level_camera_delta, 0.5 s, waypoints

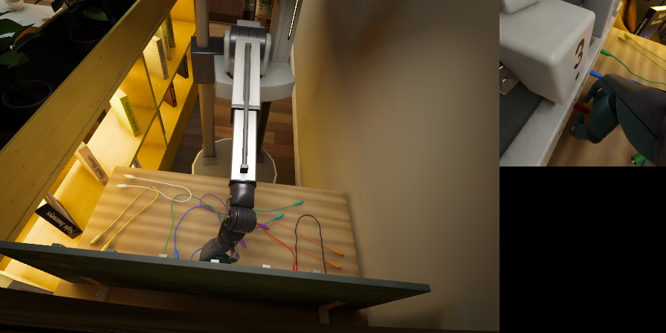R -24 849 190, 24 88 -41, -96 28 4, 9, tips 18 27 104, 18 68 106, 7 35 83, -8 30 75, -18 32 66. Base. Camera 899, 8 81 58, 100 -9 0

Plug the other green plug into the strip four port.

R492486509501500501499t500501500i500500500m500501503r499501503l500500504 B500500500
